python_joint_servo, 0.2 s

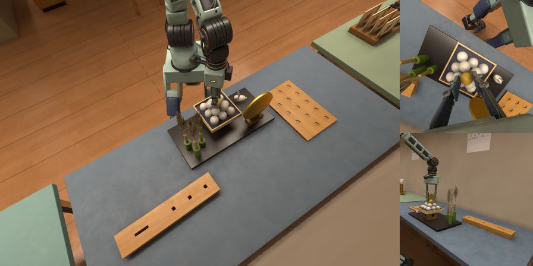R joints 1 -3 27 126 2 57 -53, 322 145 166, -1 0 -100, -98 21 0, 35. Torso joints 276. Base. Camera 792 139 772, -47 -8 -88, -2 100 -8
arm.servo_j([0.023, -0.052, 0.472, 2.206, 0.026, 0.988, -0.930])
arm.gripper.move(0.035)
torso.move(0.276)
base.move(0.000, 0.000, 0.000)

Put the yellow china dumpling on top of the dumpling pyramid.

arm.servo_j([0.022, -0.047, 0.472, 2.208, 0.024, 0.982, -0.927])
arm.gripper.move(0.045)
